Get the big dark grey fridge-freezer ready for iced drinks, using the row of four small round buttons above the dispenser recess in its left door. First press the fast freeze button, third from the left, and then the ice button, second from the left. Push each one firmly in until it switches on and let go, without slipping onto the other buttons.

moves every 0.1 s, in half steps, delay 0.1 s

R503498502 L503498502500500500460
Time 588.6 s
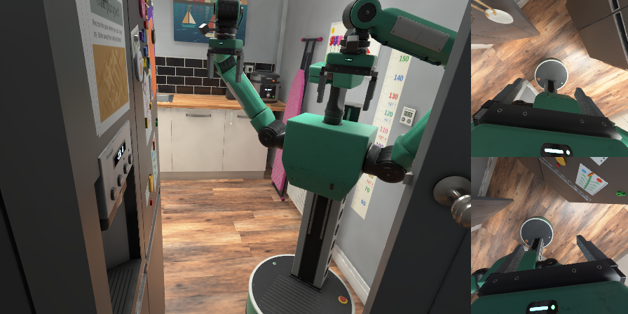C522 R494526497501600501419500558110e489514578 L576530436500600500418500557110e664504432

L491502493496500505460
L472510481490502510460
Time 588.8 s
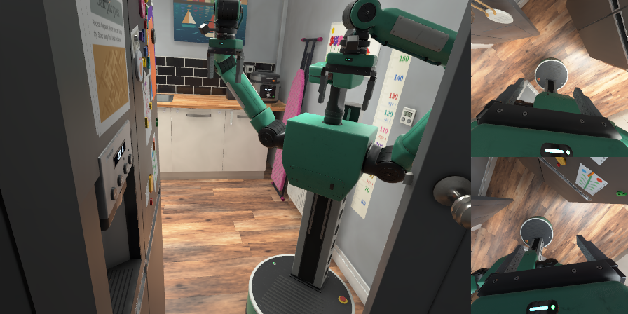C522 R494526497501600501419500558110e489514578 L575530436500600499418500557093e664504432

R503498500 L451518472485504519460e488504493
L434522464482504526460e486504492
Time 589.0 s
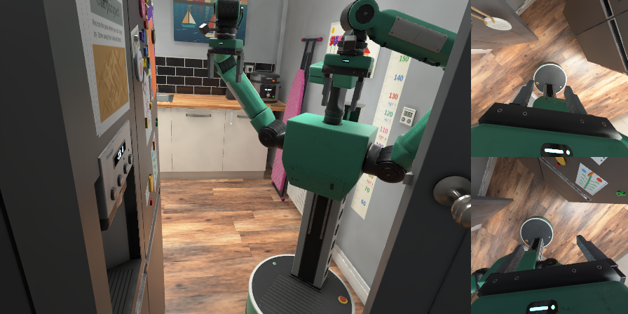C522 R494526497501600501419500558110e489514578 L571532433495600495419499558053e663504431

L427522461479504530460e486506489
L424522461479504530476e485508486
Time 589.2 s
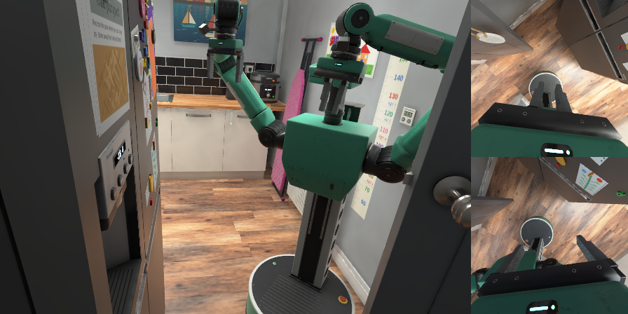C522 R494526497501600501419500558110e489514578 L563534429485598488420495560013e662504430

L427522461481504531500e485508486
L428522459478504531500e488508486
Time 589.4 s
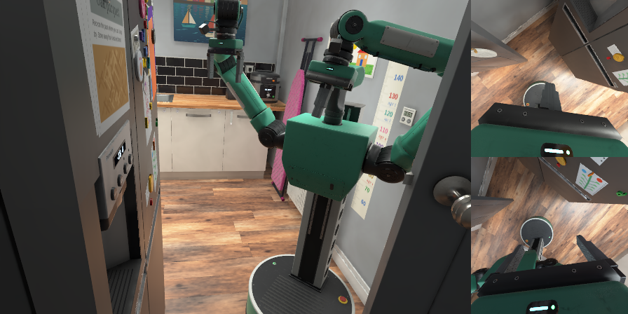C522 R494526497501600501419500558110e489514578 L554537424474595481422491561000e660505429

L430522460477504530500e486506489
L431522461477504530500e485506490
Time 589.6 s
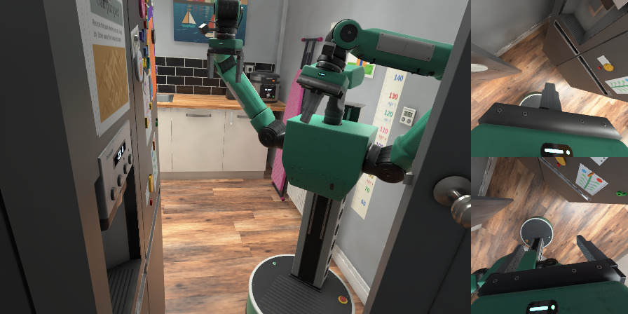C522 R494526497501600501419500558110e489514578 L546540419463589474424487564000e659506428

L430520460477504530500e481506492
L431518461475504529500e477504494
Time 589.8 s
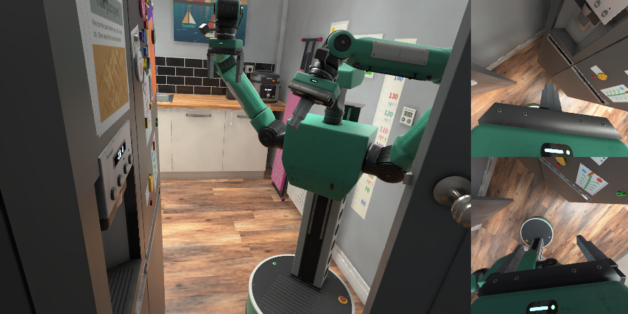C522 R494526497501600501419500558110e489514578 L538542415454582467426485566000e657506427

L430516460475504529500e470502497
L426518458476504527500e464502497
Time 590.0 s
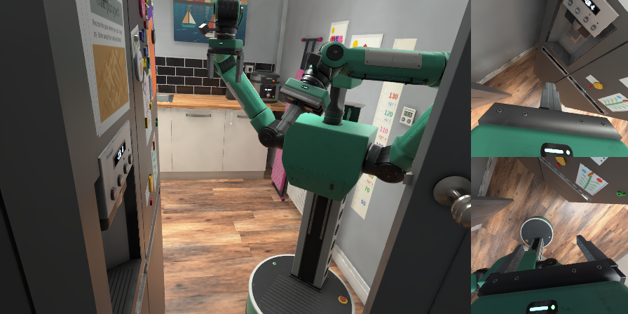C522 R494526497501600501419500558110e489514578 L530544410445574460429484568000e654507427

L422518457478504528500e454504497
L419516454477506530500e448506498
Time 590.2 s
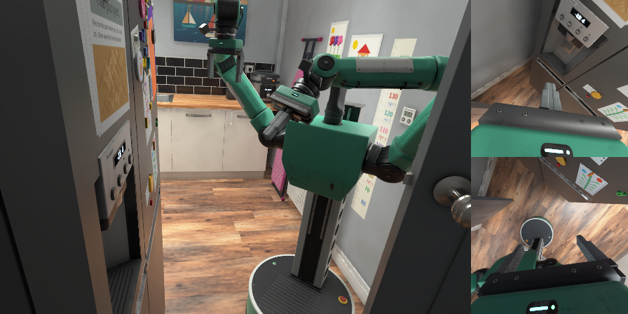C522 R494526497501600501419500558110e489514578 L522546406438564455432483571000e650507426

L414516454478508528500e442512493
L413516452481510528500e436534468
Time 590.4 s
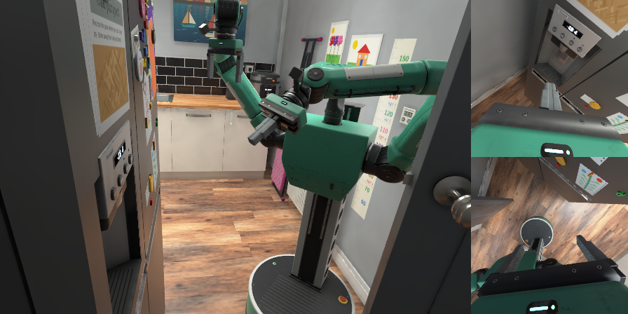C522 R494526497501600501419500558110e489514578 L512548400430553452435482574000e645507426

L414516451482514526500e438554449
L414518448483516525500e439562448
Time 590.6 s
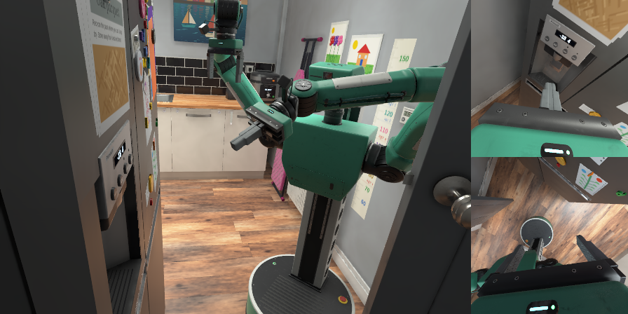C522 R494526497501600501419500558110e489514578 L502550395424543452440482578000e638510423

L415516449483520522500
L419514452481522521500
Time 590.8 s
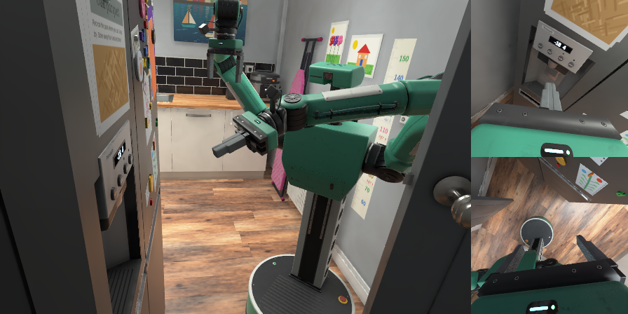C522 R494526497501600501419500558110e489514578 L492552389417534455447482583000e631517418

L424514451481524521500
L429512455481526518500
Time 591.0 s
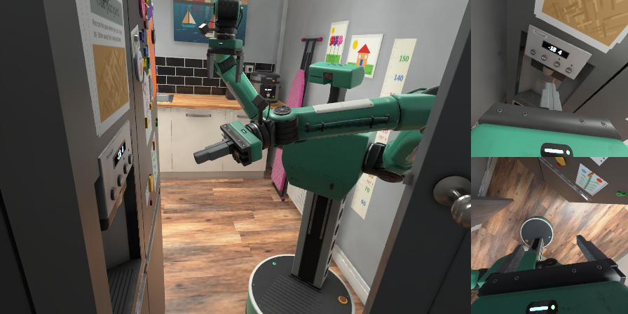C522 R494526497501600501419500558110e489514578 L483554384411525461456485589000e625525412

L443510463483522515500
L457504477489518511500
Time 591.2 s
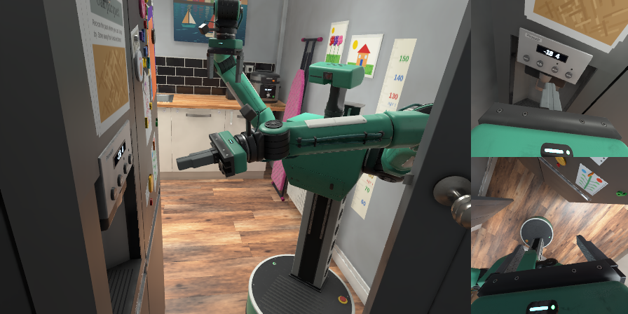C522 R494526497501600501419500558110e489514578 L475556380407517468466489593000e620534407

L475498490494512508500
L493496499
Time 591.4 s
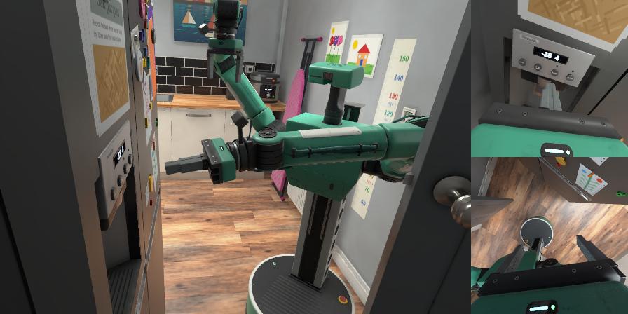C522 R494526497501600501419500558110e489514578 L470556378405513473472491596000e616541405

hold
hold
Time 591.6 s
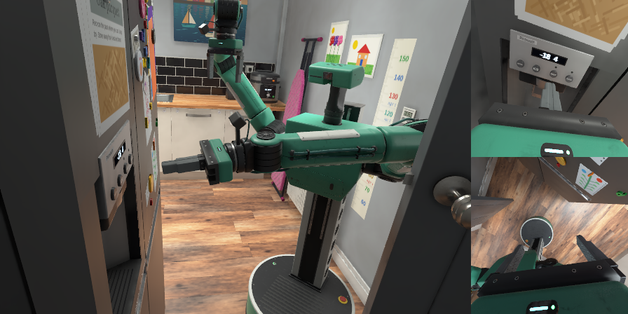C522 R494526497501600501419500558110e489514579 L469556378404512474473491596000e615543404

hold
hold
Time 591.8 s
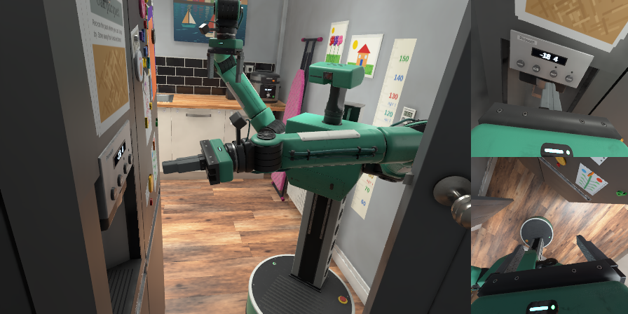C522 R494526497501600501419500558110e489514579 L470556378404512474473491596000e615543404

L504496501
L506494502
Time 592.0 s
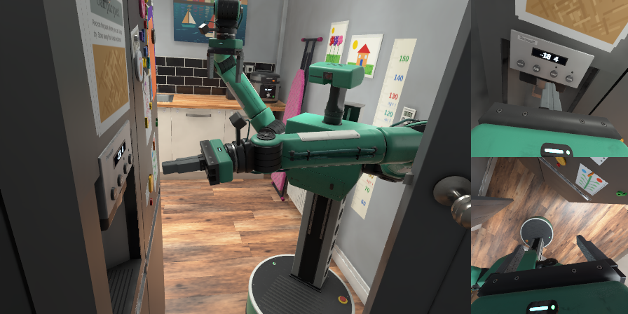C522 R494526497501600501419500558110e489514578 L469556378404512474473491596000e615543404

hold
hold
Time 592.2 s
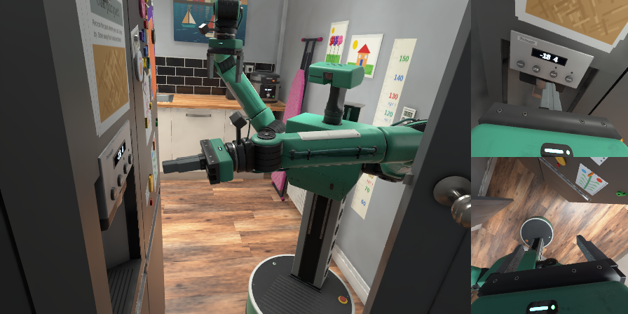C522 R494526497501600501419500558110e489514578 L470556378404512474473491596000e615543404

hold
L480500497
L457502497
